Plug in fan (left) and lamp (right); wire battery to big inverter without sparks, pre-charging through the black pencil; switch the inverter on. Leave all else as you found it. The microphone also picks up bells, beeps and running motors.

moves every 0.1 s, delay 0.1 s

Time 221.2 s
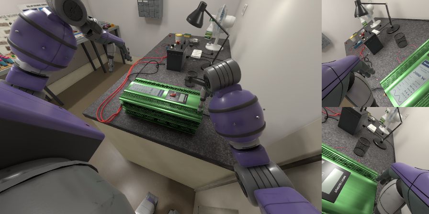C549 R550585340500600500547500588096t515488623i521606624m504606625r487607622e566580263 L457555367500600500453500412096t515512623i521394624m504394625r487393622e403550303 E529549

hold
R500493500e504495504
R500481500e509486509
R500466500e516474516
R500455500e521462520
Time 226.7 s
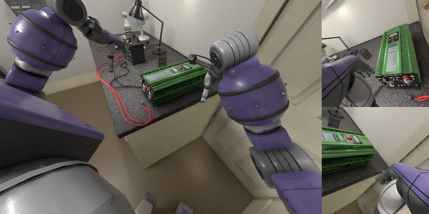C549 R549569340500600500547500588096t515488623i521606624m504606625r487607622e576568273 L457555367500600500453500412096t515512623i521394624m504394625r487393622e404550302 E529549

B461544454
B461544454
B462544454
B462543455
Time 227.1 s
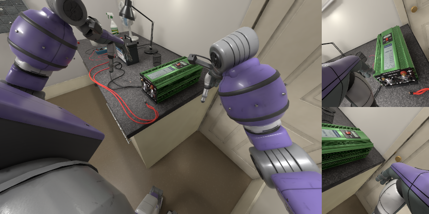C549 R549569340500600500547500588096t515488623i521606624m504606625r487607622e573568271 L457555367500600500453500412096t515512623i521394624m504394625r487393622e403550303 E529549

B462543456
B463542456
B464541457
B465540458
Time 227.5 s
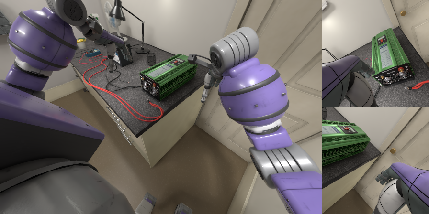C549 R549569340500600500547500588096t515488623i521606624m504606625r487607622e576568273 L457555367500600500453500412096t515512623i521394624m504394625r487393622e404550302 E529549

B465540458
B465539459
B465539460
B466539460
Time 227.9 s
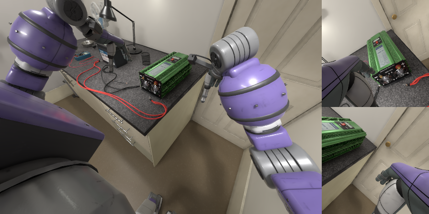C549 R549570340500600500547500588096t515488623i521606624m504606625r487607622e575568272 L457555367500600500453500412096t515512623i521394624m504394625r487393622e404550302 E529549

B467538460
B468537461
B468536462
B469534464
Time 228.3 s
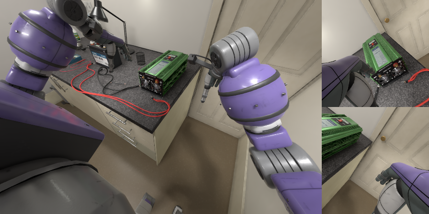C549 R549570340500600500547500588096t515488623i521606624m504606625r487607622e575568272 L457555367500600500453500412096t515512623i521394624m504394625r487393622e404550302 E529549

B470534465
B471532466
B472531468
B473530468
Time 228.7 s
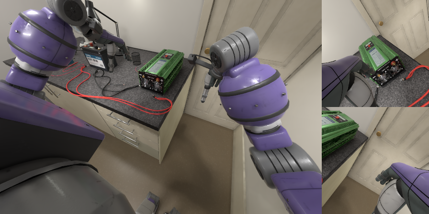C549 R549569340500600500547500588096t515488623i521606624m504606625r487607622e575568272 L457555367500600500453500412096t515512623i521394624m504394625r487393622e404550302 E529549

B474529469
B475527471
B476526473
B478525474
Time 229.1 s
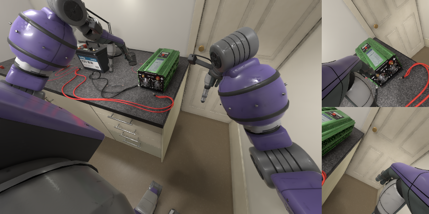C549 R549570340500600500547500588096t515488623i521606624m504606625r487607622e575568272 L457555367500600500453500412096t515512623i521394624m504394625r487393622e404550302 E529549

B479524475
B480522477
B481520479
B483519480
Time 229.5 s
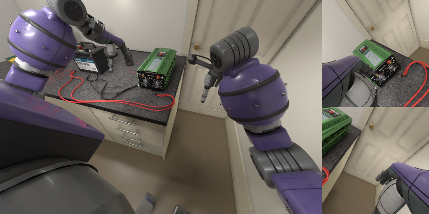C549 R549570340500600500547500588096t515488623i521606624m504606625r487607622e574568271 L457555367500600500453500412096t515512623i521394624m504394625r487393622e403550303 E529549

B484517481
B485516483
B487514485
B489512487
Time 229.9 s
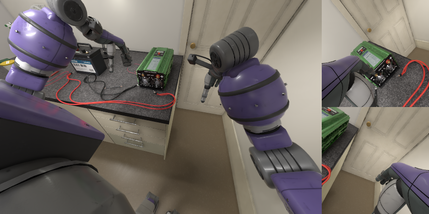C549 R549570340500600500547500588096t515488623i521606624m504606625r487607622e574568271 L457555367500600500453500412096t515512623i521394624m504394625r487393622e403550303 E529549

B490511488
B491509490
B492508491
B494506493
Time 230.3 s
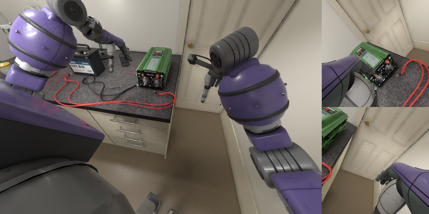C549 R549570340500600500547500588096t515488623i521606624m504606625r487607622e574568271 L457555367500600500453500412096t515512623i521394624m504394625r487393622e403550303 E529549

B496505495
hold
B499501499
hold
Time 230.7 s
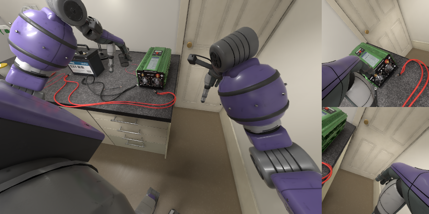C549 R549570340500600500547500588096t515488623i521606624m504606625r487607622e574568271 L457555367500600500453500412096t515512623i521394624m504394625r487393622e403550303 E529549

B499502500
B499504500
B499505500
B498506500
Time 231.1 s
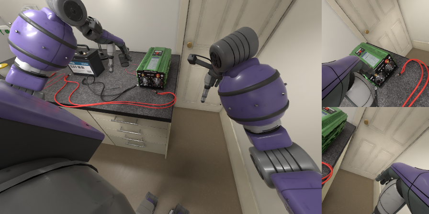C549 R549570340500600500547500588096t515488623i521606624m504606625r487607622e573568271 L457555367500600500453500412096t515512623i521394624m504394625r487393622e403550303 E529549

B498507500
B498509499
B497511499
B496512499
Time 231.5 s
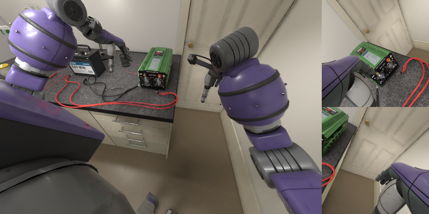C549 R549570340500600500547500588096t515488623i521606624m504606625r487607622e574568271 L457555367500600500453500412096t515512623i521394624m504394625r487393622e403550303 E529549

B496513500
B496514500
B496515500
B496517499
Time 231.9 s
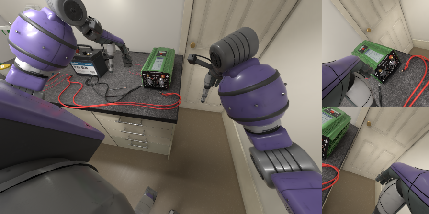C549 R549570340500600500547500588096t515488623i521606624m504606625r487607622e574568271 L457555367500600500453500412096t515512623i521394624m504394625r487393622e403550303 E529549

B495519499
B494520499
B494521499
B494522499
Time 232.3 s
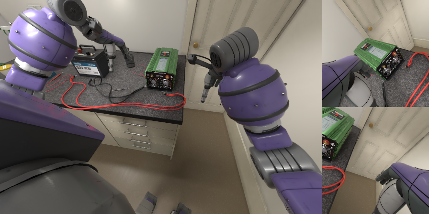C549 R549570340500600500547500588096t515488623i521606624m504606625r487607622e574568270 L457555367500600500453500412096t515512623i521394624m504394625r487393622e404550303 E529549

B494523499
B493524499
B493525499
B493527499
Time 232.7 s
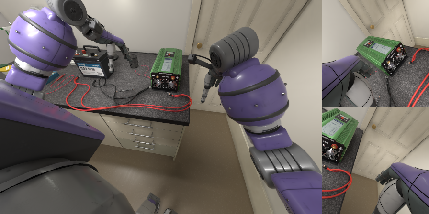C549 R549570340500600500547500588096t515488623i521606624m504606625r487607622e574568270 L457555367500600500453500412096t515512623i521394624m504394625r487393622e404550302 E529549

B492528499
B492528499
B492530499
B492531499
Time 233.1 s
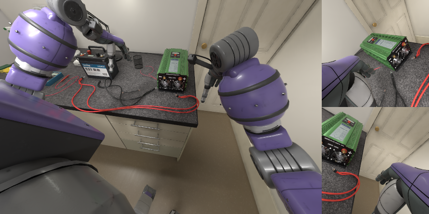C549 R549570340500600500547500588096t515488623i521606624m504606625r487607622e575568270 L457555367500600500453500412096t515512623i521394624m504394625r487393622e404550302 E529549

B491532499
B491533499
B490534498
B491534498
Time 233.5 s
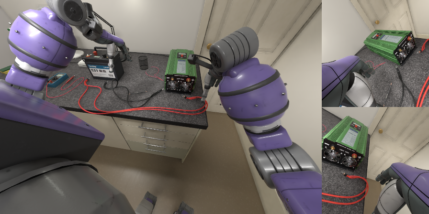C549 R549570340500600500547500588096t515488623i521606624m504606625r487607622e575568270 L457555367500600500453500412096t515512623i521394624m504394625r487393622e404550302 E529549

B490535499
B490536499
B490536499
B490537498
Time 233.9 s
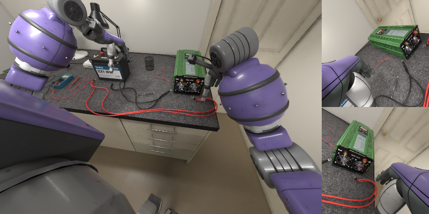C549 R549570340500600500547500588096t515488623i521606624m504606625r487607622e575568270 L457555367500600500453500412096t515512623i521394624m504394625r487393622e405550302 E529549

B490537498
B489538498
B489539499
B489540499
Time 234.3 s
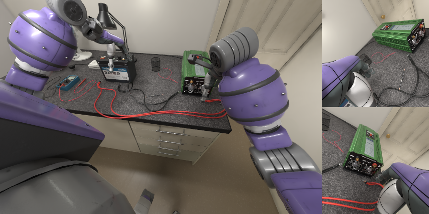C549 R549570340500600500547500588096t515488623i521606624m504606625r487607622e575568270 L457555367500600500453500412096t515512623i521394624m504394625r487393622e404550302 E529549

B489540499
B489540498
B489541498
B489542498
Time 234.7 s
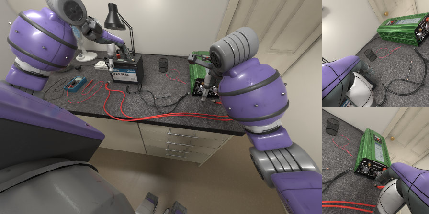C549 R549570340500600500547500588096t515488623i521606624m504606625r487607622e575568270 L457555367500600500453500412096t515512623i521394624m504394625r487393622e405550302 E529549

B489542498
B488542498
B488541499
B488542499
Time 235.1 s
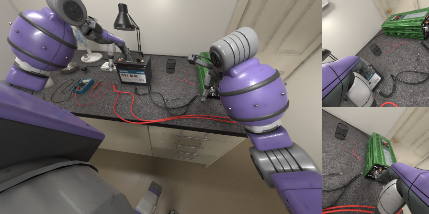C549 R549570340500600500547500588096t515488623i521606624m504606625r487607622e576568270 L457555367500600500453500412096t515512623i521394624m504394625r487393622e405550302 E529549

B489542498
B488543498
B488543498
B488542499
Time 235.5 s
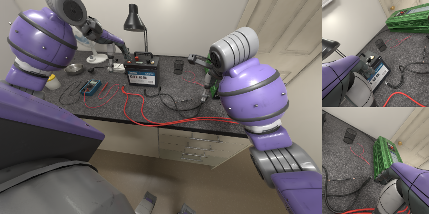C549 R549570340500600500547500588096t515488623i521606624m504606625r487607622e575568270 L457555367500600500453500412096t515512623i521394624m504394625r487393622e405550302 E529549

B488542498
B489542498
B489542498
B488543499
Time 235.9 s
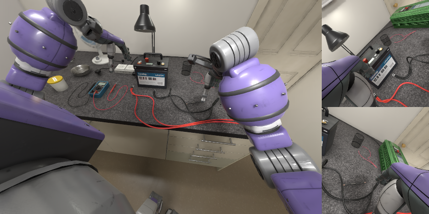C549 R549570340500600500547500588096t515488623i521606624m504606625r487607622e576568270 L457555367500600500453500412096t515512623i521394624m504394625r487393622e405550302 E529549

B488541499
B489541498
B489541498
B489541498
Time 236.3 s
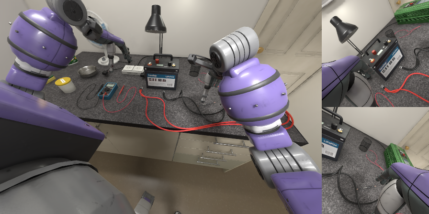C549 R549569340500600500547500588096t515488623i521606624m504606625r487607622e575568270 L457555367500600500453500412096t515512623i521394624m504394625r487393622e405550303 E529549

B489540499
B489539499
B489538499
B489539498
